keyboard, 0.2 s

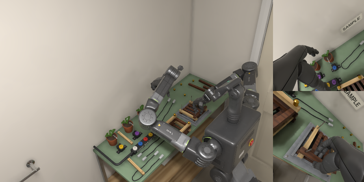R 315 1330 1339, 11 99 -7, -70 12 70, 14, tips 14 32 125, 24 61 126, 6 61 126, -10 43 56, -22 42 51. L 53 1063 1275, 0 100 0, 71 0 -70, 96, tips 15 12 123, 23 -106 124, 6 -106 125, -10 -40 66, -21 -39 60. Base. Camera 1391, -6 63 77, 100 10 0

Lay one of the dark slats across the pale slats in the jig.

R> f3 z3 thumb 0 -2 0 index 0 1 0 middle 0 1 0
